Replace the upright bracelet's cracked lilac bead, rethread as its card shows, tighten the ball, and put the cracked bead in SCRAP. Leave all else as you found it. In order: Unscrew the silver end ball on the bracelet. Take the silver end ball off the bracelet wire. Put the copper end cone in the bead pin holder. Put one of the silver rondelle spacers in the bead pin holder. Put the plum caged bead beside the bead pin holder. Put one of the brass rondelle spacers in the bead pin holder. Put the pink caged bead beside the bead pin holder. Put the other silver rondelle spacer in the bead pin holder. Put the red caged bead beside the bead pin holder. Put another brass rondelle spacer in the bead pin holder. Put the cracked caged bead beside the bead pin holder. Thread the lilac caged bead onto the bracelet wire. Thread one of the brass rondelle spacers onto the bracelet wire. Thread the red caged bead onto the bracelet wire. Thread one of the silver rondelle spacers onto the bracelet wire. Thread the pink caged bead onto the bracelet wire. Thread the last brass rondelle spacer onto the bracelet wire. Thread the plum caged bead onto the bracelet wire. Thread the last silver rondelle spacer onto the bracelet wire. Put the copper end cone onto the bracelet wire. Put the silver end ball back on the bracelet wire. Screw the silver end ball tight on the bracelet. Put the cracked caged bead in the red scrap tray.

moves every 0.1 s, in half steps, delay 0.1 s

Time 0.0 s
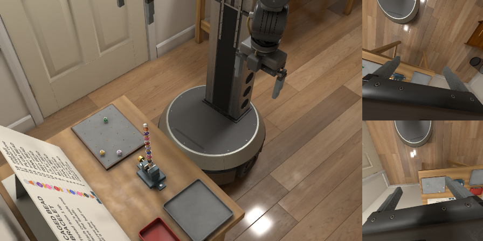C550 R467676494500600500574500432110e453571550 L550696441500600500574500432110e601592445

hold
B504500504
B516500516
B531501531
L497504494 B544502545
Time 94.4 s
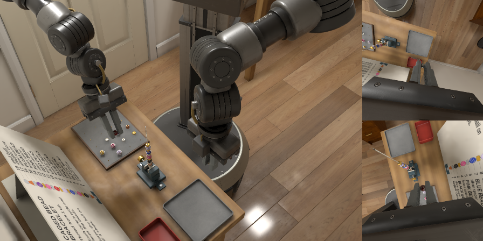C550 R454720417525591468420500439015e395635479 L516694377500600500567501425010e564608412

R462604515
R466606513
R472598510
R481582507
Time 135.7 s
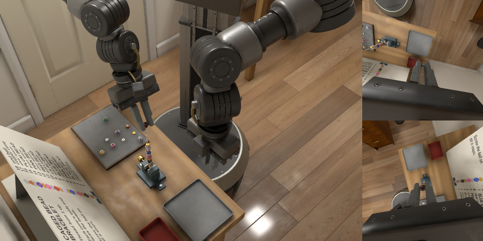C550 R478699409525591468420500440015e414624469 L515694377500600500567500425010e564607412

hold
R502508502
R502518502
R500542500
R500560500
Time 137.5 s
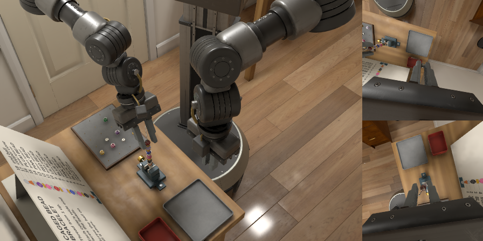C550 R478718409525591468420500440025e414637468 L515694377500600500567500425010e564607412

R490500513e487492504
R480506527
R470512542
R458526557
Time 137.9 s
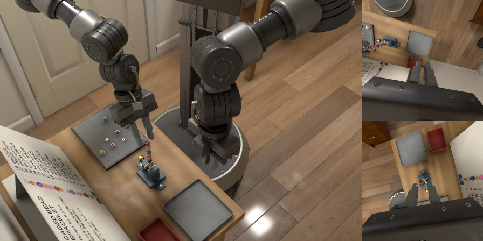C550 R475719413524591467420500440025e411636469 L516694377500600500567501425010e564607412

R450540566
R448558569
R450570570
R454578566500498500500
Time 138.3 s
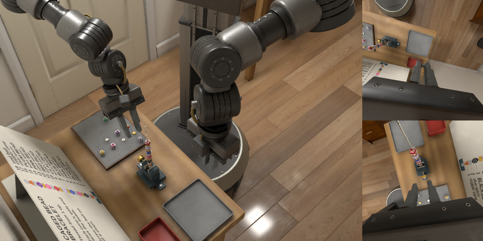C550 R466726425524591467420500440025e399642476 L515694377500600500567500425010e564607412

R457580561
R465576550
R472568539
R483554524
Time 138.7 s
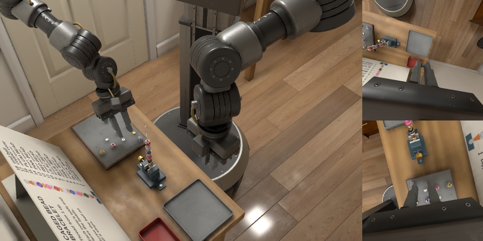C550 R457744438525591467420500439025e389653485 L515694377500600500567500425010e564607412

R492538513
R497518504
hold
hold
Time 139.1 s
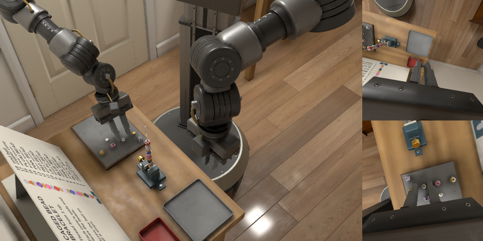C550 R455751440525591467420500439025e387660488 L515694377500600500567500425010e564607412

hold
R500504500e505496495
R500512500
R500520500
R500526500
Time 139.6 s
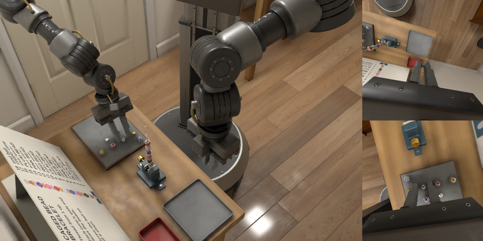C550 R455752440525591467420500439025e388660488 L515694377500600500567500425010e564607412

R500520500
R500512502
R500504500
R500502500
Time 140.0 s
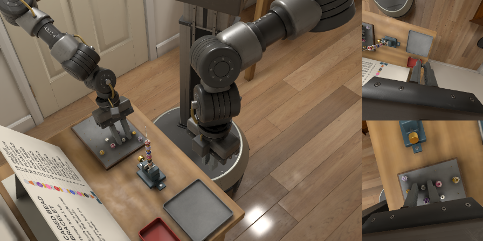C550 R455756440525591468420500439025e388662488 L515694377500600500567500425010e564607412

hold
R500500500500500500483
hold
hold
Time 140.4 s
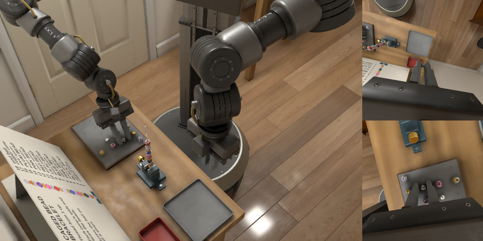C550 R455756440525591468420500439014e388663488 L515694377500600500567500425010e564607412

hold
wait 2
R500488502
R502474500
R503450496
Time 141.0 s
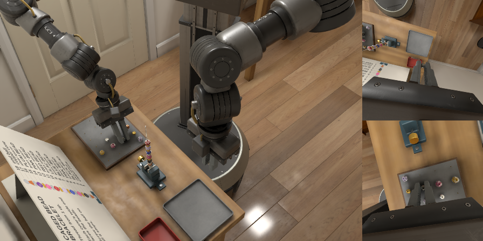C550 R455755440525591467420500439011e388662488 L515694377500600500567500425010e564607412

R507428493
R512412484
R519410476
R525406467
